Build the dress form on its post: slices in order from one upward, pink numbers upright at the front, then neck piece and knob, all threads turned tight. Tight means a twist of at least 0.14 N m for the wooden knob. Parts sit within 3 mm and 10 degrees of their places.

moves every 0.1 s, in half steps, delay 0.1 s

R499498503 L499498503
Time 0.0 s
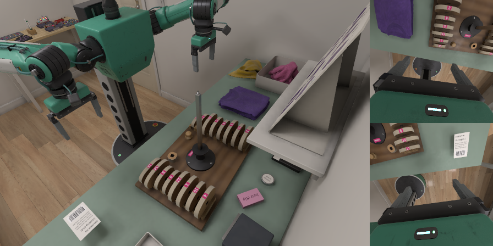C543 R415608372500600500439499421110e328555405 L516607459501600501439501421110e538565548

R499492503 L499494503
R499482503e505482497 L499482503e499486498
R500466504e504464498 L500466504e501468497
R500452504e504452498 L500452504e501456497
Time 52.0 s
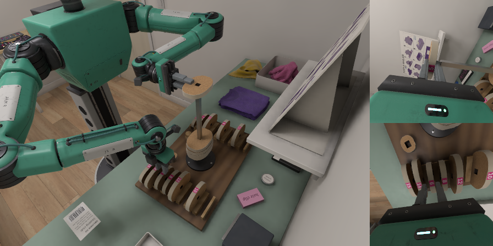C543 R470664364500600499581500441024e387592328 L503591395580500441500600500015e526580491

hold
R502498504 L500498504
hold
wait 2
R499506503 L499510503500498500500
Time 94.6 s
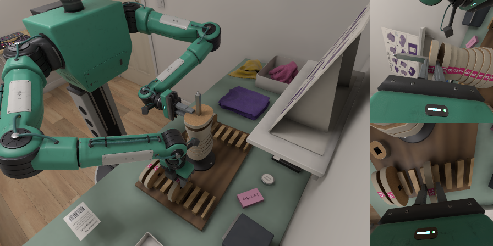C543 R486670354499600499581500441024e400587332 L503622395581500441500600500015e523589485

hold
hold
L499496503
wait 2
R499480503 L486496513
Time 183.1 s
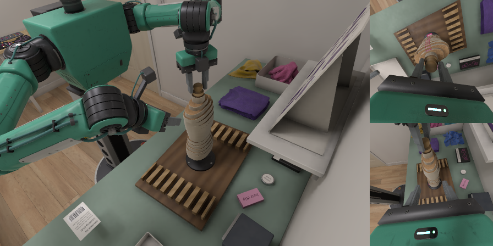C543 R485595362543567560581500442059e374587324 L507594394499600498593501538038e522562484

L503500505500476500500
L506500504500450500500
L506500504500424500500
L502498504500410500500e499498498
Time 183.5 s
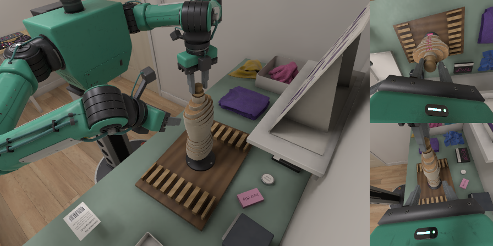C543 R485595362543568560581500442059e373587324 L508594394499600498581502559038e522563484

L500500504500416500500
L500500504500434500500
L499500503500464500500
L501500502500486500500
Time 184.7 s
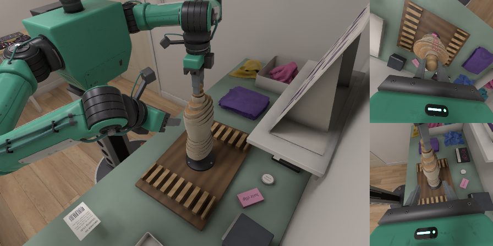C543 R485595361543567560581500442059e374587324 L507594393499600498538502592028e522562484

L502500510499568498500
L502500510500580500500
L502500510500576500500e499504498
L502500510500562500500
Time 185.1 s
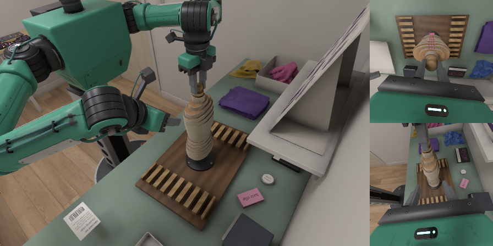C543 R485595361543567560581500442059e374587324 L507594393500600498577502564028e522563484

L502500510500546500500
L503500512500532500500
L503500512500518500500
hold
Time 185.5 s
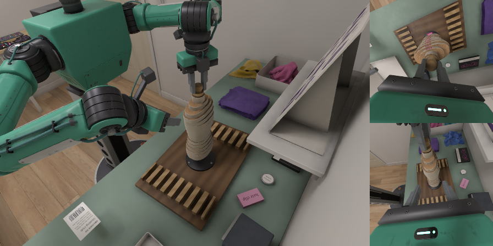C543 R485595361543567560581500442059e374587324 L507594393500600497592501539028e522563484

hold
L501498506500500500500
hold
hold
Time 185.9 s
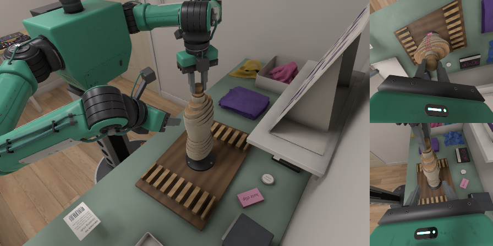C543 R485595362543567560581500442059e374587324 L507594393500600497593501538028e522563484

L501498506
L500498504
hold
hold
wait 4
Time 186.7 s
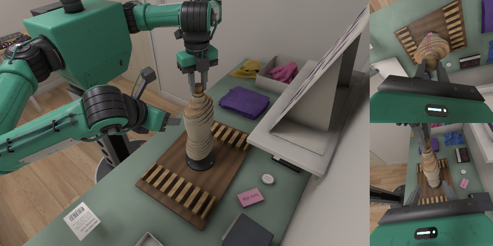C543 R485595362543567560581500442059e374587324 L507594393500600497593501538028e522563484

hold
L499498503
L499498503500500500510
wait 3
L499498507500490500500e499486503
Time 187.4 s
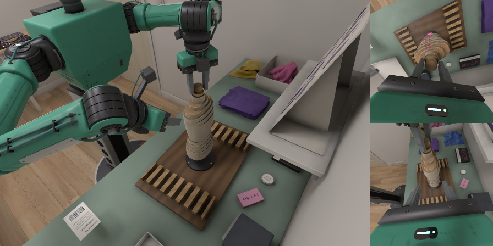C543 R485595362543568560581500442059e374587324 L507594393500600497593501538038e522563483

L502500510500466500500e501474511
L502500510500440500500e501478511
L502500508501416502500e500490504
L500498504501410502500e498498496
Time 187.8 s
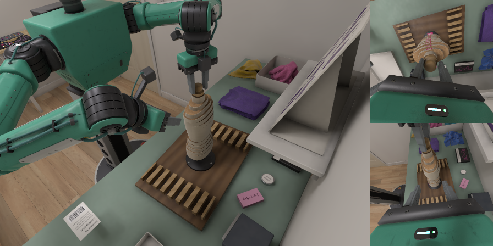C543 R485595362543567560581500442059e374587324 L508594394500600498581501558038e522559485

L502498504500422500500
L501500502500444500500
L500500504500472500500
hold
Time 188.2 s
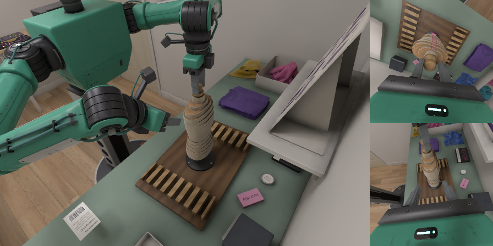C543 R485595361543567560581500442059e373587324 L508594394500600498539502592038e522558486

hold
L500498504500502500480
hold
hold
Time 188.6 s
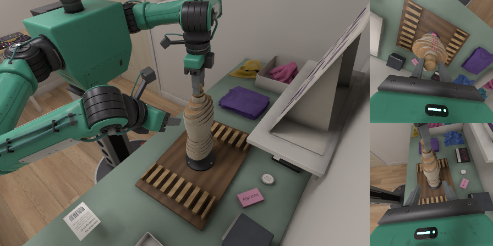C543 R485595361543567560581500442059e373587324 L508594393500600497536503593033e522558485

hold
L502500508500510500500
L502500508500530500500
L502500510500554500500e499502498
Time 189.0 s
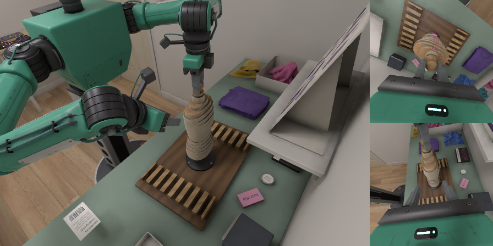C543 R485595361543567560581500442059e374587324 L507594393500600497538502592028e522558485

L502500510500574500500e499502498
L502500510499578498500e500508496
L502500510499570498500e500510496
L502500510500556500500e499508494
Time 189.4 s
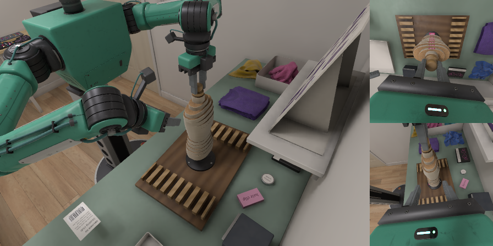C543 R485595361543567560581500442059e374587324 L507594393500600497576502566028e522559485

L502500510500540500500e499506494
L502500510500526500500e500502500
L503500512502514499500e499502498
hold
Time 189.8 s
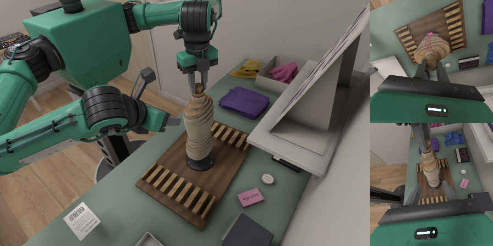C543 R485595361543567560581500442059e374587324 L507594393500600497592502540028e522559485

hold
hold
L501498506500500500500
hold
hold
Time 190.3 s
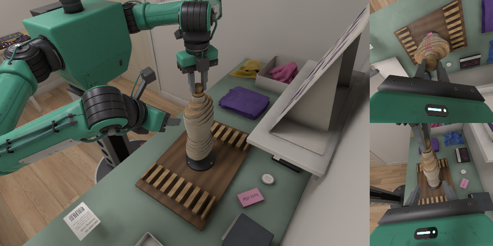C543 R485595362543567560581500442059e374587324 L507594393500600497593502537028e522559485

hold
L500498504
hold
hold
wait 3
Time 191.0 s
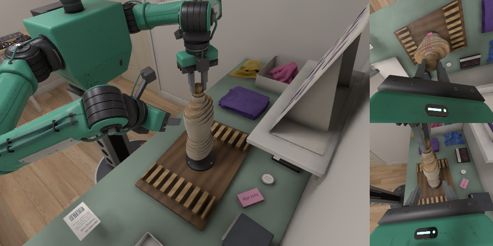C543 R485595362543567560581500442059e374587324 L507594393500600497593501537028e522559485

L499498503
hold
L499498503500500500510
hold
L499498503500498500500
L501500506500480500500
